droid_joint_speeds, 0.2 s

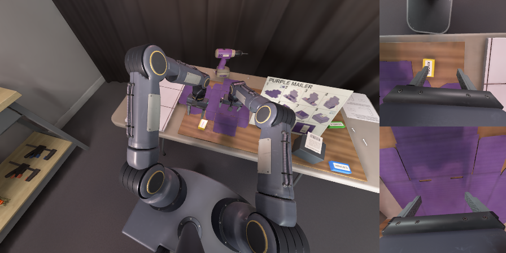R joints -17 80 2 42 -29 53 25, 686 10 53, 24 3 -97, -12 99 0, 110. L joints -2 47 2 86 -22 64 20, 489 182 122, -22 0 -98, -2 100 0, 72. Torso joints 502. Base. Camera 38 28 761, 48 20 -85, 39 -92 0

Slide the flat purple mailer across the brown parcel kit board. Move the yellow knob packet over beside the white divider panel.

[0.00, 0.00, 0.00, 0.00, 0.00, 0.00, 0.00, 0.00, -0.19, 0.58, 0.03, -0.50, 0.09, 0.11, 0.21, 0.35, -0.001, 0.000, 0.000, 0.00]
